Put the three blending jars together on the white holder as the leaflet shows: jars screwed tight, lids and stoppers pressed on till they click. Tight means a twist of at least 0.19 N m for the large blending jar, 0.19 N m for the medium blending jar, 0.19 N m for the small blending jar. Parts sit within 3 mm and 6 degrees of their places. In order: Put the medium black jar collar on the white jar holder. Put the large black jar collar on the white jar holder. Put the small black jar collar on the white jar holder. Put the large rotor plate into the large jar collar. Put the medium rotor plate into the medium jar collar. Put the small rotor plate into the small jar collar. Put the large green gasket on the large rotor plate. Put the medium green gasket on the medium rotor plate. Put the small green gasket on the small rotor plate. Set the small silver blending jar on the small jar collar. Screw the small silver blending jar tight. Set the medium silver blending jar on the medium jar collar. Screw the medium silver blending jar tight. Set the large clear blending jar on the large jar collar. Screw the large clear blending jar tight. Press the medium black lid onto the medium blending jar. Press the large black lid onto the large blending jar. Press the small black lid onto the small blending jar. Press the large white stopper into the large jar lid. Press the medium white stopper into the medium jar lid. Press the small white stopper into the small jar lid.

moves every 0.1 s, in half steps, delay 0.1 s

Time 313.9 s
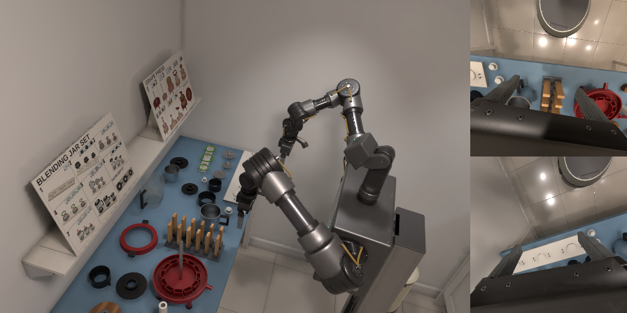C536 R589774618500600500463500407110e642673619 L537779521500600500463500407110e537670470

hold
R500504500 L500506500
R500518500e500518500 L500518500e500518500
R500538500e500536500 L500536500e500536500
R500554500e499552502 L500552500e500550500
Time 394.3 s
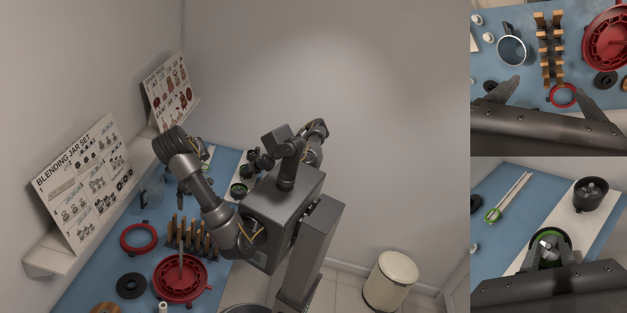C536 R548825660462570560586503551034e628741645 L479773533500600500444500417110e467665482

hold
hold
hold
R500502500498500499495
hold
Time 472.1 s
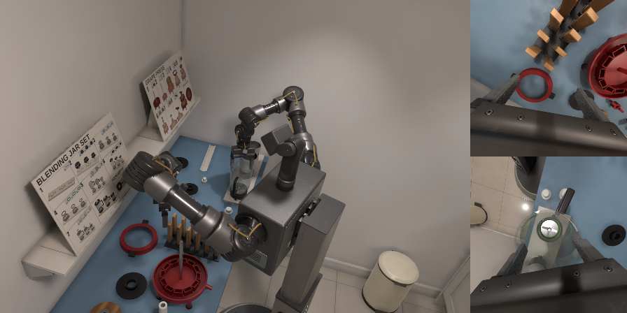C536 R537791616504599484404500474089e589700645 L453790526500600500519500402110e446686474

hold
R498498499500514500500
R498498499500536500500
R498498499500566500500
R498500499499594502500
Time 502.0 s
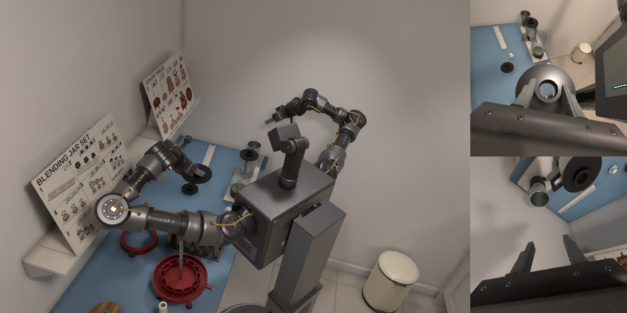C536 R572753678452573549429500430056e662715627 L491727538551571548569500427049e428698448

L616430563501506498500
L616450584501504498500
L610480603501504498500
L598506616502504501500e552458648
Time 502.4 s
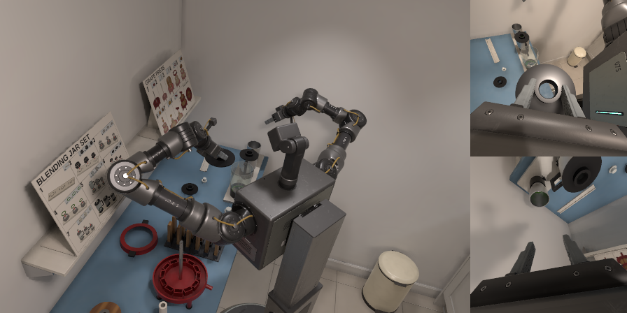C536 R572753678452573549429500430056e662715627 L513717552553571546566500425049e434684473

L583532622502504501500e555480645
L573550623503504499500e555500641
L562568624e550522635
L552580623503502499500
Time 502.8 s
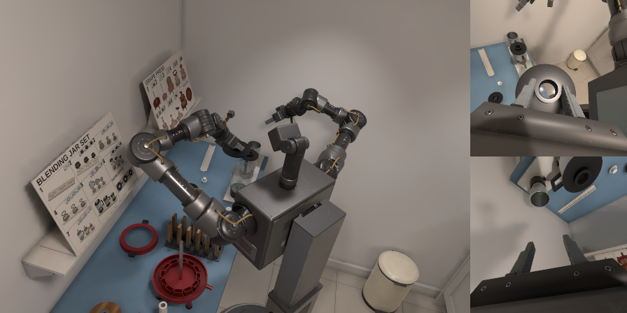C536 R572752678452573549429500430056e662715627 L528725576554571545564500423049e444682501

L543592618502502501500
L538600614
L533610609502502501500
L527616603
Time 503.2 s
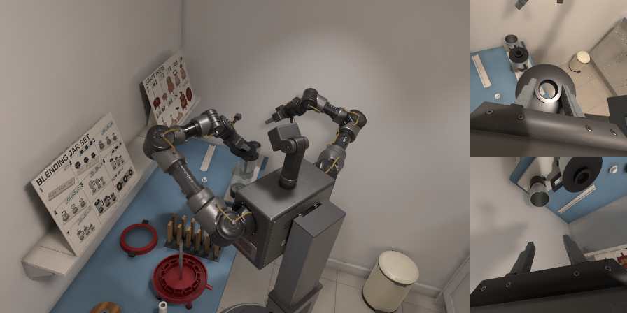C536 R572753678452573549429500430056e662715627 L536743598555571544562500422049e453692522

L520624592
L514626578
L509620557500500500500e528578551
L503604539e518568535
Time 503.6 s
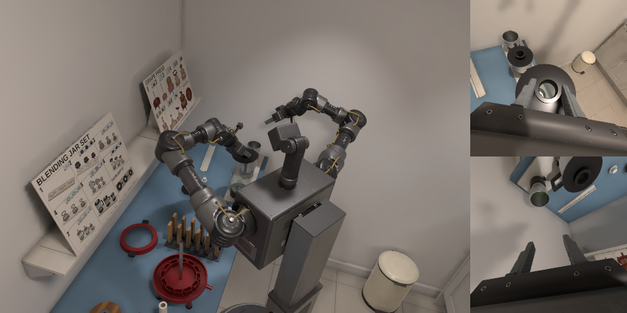C536 R572753678452573549429500430056e662715627 L540766613556571543562499421049e459708536

L499584525e510554522
L498568514e504546514
L496542505
L496518501
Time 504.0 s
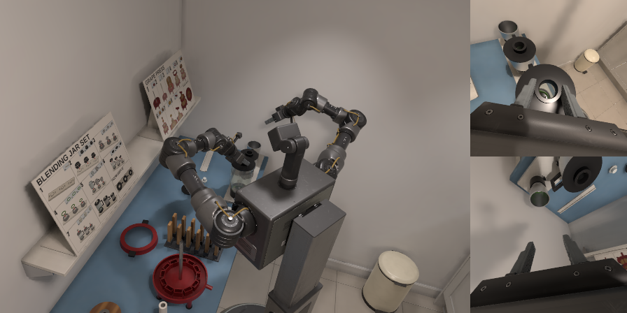C536 R572753678452573549429500430056e662715627 L540779617556571543562499421049e461717539

hold
hold
hold
L498504499
L498508499
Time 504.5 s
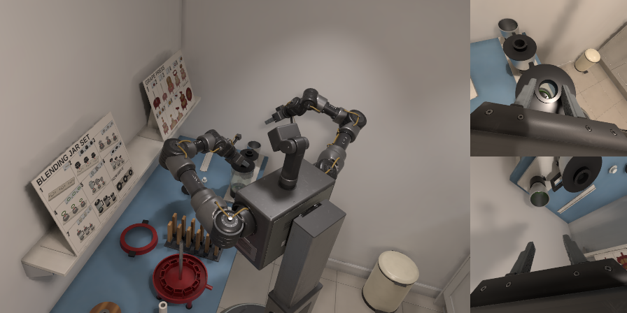C536 R572753678452573549429500430056e662715627 L539780617556571543562500421049e461717539

L499514497
L499516497
L499516497
L498514499
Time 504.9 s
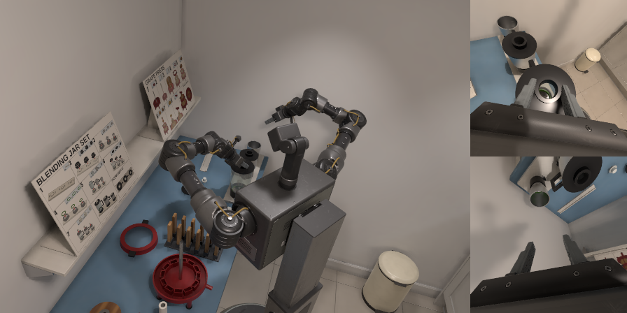C536 R572753678452573549429500430056e662715627 L539783616556571543562500421049e460719539

L500512500
L500510500
L500510500
L500510500
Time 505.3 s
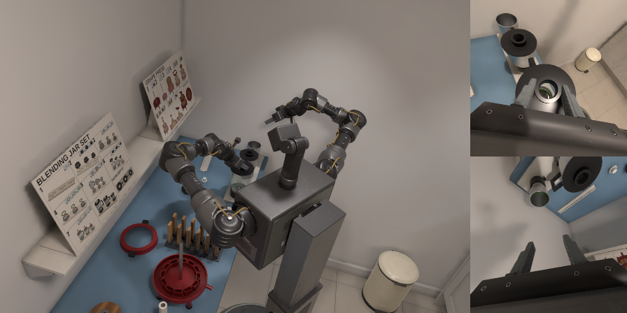C536 R572753678452573549429500430056e662715627 L539785617556571544562500421049e460721540

L499512497
L499516497
L499518497
hold
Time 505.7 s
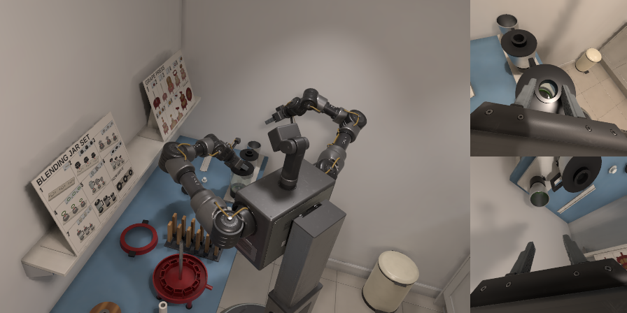C536 R572752677452573549429500430056e662715627 L539785617556570544562500421049e460721539

L499518497
L498518499
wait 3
L498508499
L498500499497500503513
L498498499
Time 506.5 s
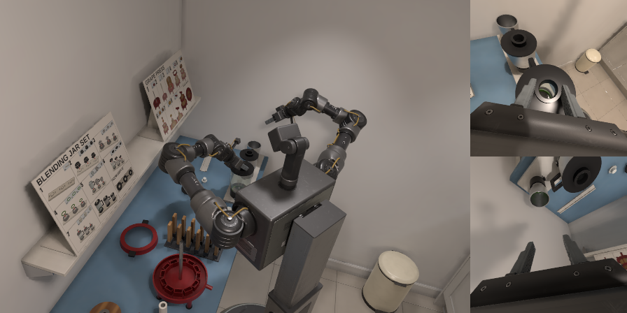C536 R572753677452573549429500430056e662715627 L539785617556570544562500421049e460721539

hold
L501498498
R497496497 L501494498
R488486498499494497500 L501478498
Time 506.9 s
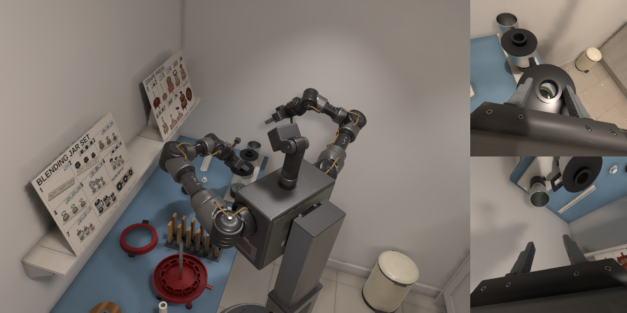C536 R572753678452573549429500430056e662715627 L539785616555571543562500421062e461720540

R473474498495488496500 L498460499
R444472493490474491500 L490442493499500504500
R417478485488462486500 L475436480495500509500
R394492476486452479500 L450438459488500517500
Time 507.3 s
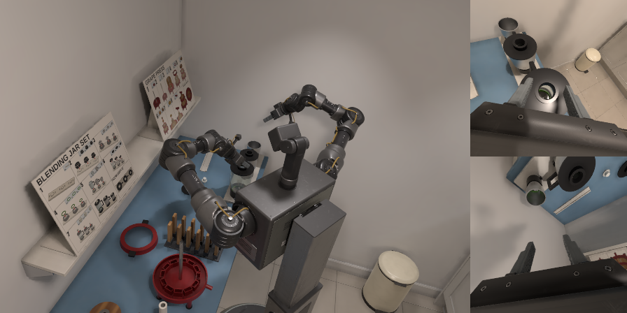C536 R565749677450577540437500422056e653709631 L538777616554572543562500421062e460713538

R386502469486450477500e381446532 L428448442480500525540
R382516461489450476500e370450527 L411458430476500530540
R384524456491452476500e368458520 L404466424473500533540
R386534450494454479500e366472515 L401472421474500536540
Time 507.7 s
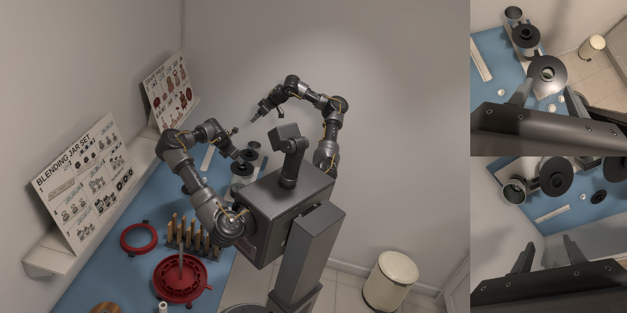C536 R544750670453587517466500406056e629700636 L525767605542585533562501422073e459696530

R387540446496458480500 L399474420472500535530
R391550441497464482500 L398476418473500533500
R391556435498470485500 L398476418473502533500
R394564431499480491500 L398476418475502532500e517434457
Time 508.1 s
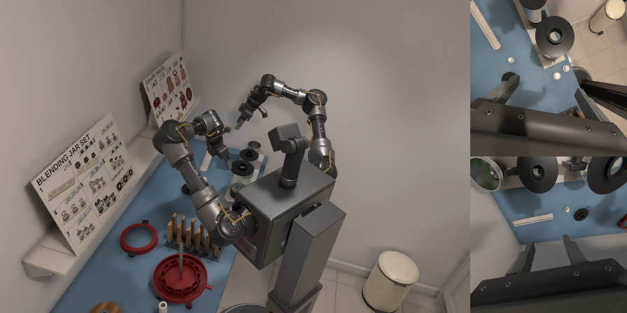C536 R523758659462593503492500400056e604698636 L506762589522596518562500422110e459683522

R395570426500488494500 L401474421475500532500
R402578424e412532494 L411474428480500525500
R409582421500498500500 L427478439485500521500
R415592423 L441482452490500513500
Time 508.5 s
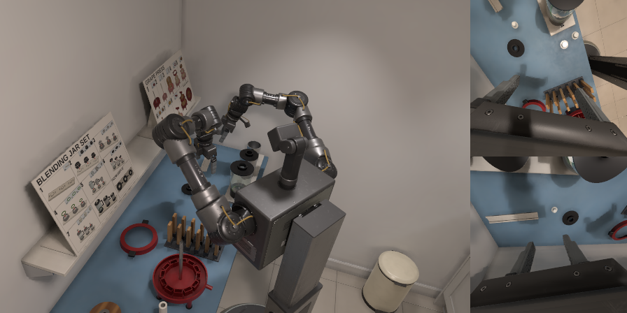C536 R504772645466594500500500400056e586704634 L489757575504600504562500421110e461673514

R421598425 L458486466
R428606429 L478492485
R432612435e424564481 L492498493
R438616443
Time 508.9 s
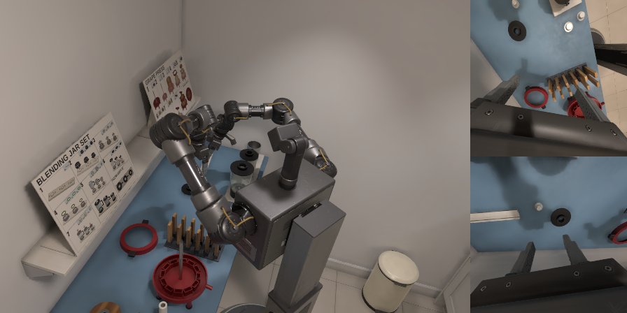C536 R489791630466594500500500400056e571716632 L482755569500600501562500421110e460671510

R447616454
R458602468
R466588481
R473572492
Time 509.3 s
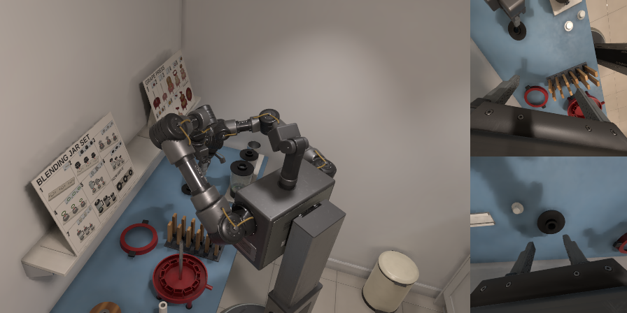C536 R479812622466594500500500400056e560729627 L482755569500600500562500421110e460671510

R478558495
R488534498
hold
hold
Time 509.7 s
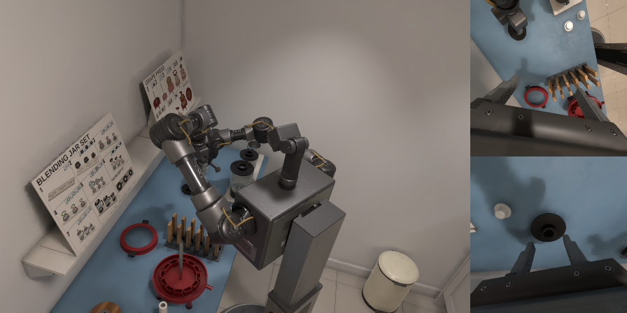C536 R476822621466594500500500400056e557735625 L482755569500600500562500421110e460671510

R502500501
hold
R498506499
R494514498
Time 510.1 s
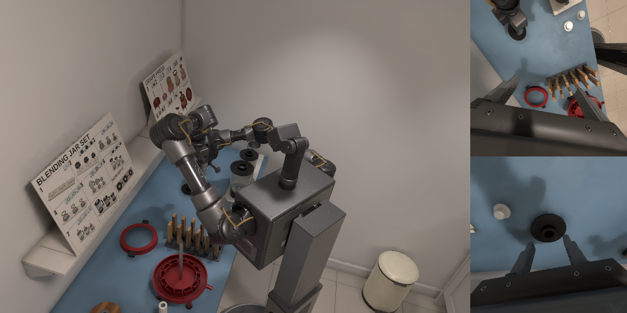C536 R476822621466594500500500400056e557735625 L482755569500600500562500421110e460671510

R492526498
R488534498
R485538500
R485536500e480518483
